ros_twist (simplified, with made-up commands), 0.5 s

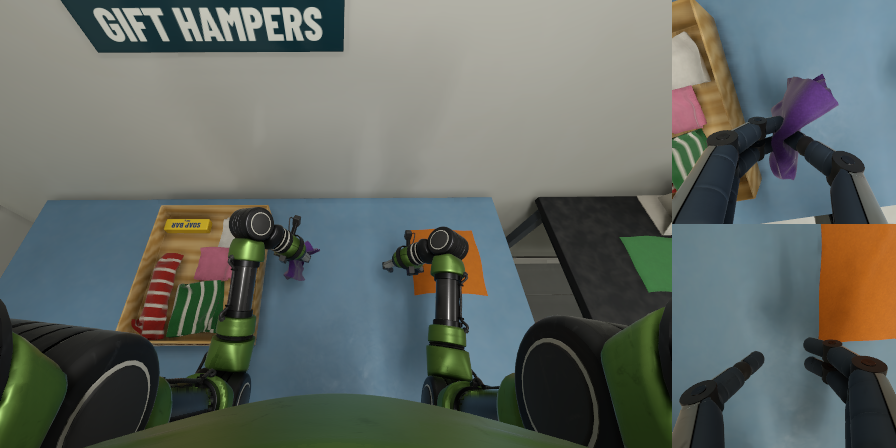R 415 -206 141, 9 -1 -100, 0 -100 1, 42, tips 0 -30 146, 12 29 146, -12 29 146. L 423 121 229, 19 1 -98, -32 -95 -7, 0, tips 0 7 142, 12 -7 145, -12 -8 145. Base. Head 0 60. Camera 99 0 989, 50 0 -87, 0 -100 0

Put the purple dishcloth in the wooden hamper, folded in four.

right_twist: {linear: {x: 0.000, y: 0.000, z: 0.000}, angular: {x: 0.00, y: 0.00, z: 0.00}}
right_gripper: {position: 0.042}
right_thumb: {thumb_x: 0.000, thumb_y: 0.000, thumb_z: 0.000}
right_index: {index_x: 0.000, index_y: 0.000, index_z: 0.000}
right_middle: {middle_x: 0.000, middle_y: 0.000, middle_z: 0.000}
left_twist: {linear: {x: 0.042, y: 0.132, z: 0.031}, angular: {x: -0.11, y: -0.07, z: 0.39}}
left_gripper: {position: 0.000}
left_thumb: {thumb_x: 0.000, thumb_y: 0.000, thumb_z: 0.000}
left_index: {index_x: 0.000, index_y: 0.000, index_z: 0.000}
left_middle: {middle_x: 0.000, middle_y: 0.000, middle_z: 0.000}
cmd_vel: {linear: {x: 0.000, y: 0.000}, angular: {z: 0.000}}
head: {pan: 0.00, tilt: 0.00}
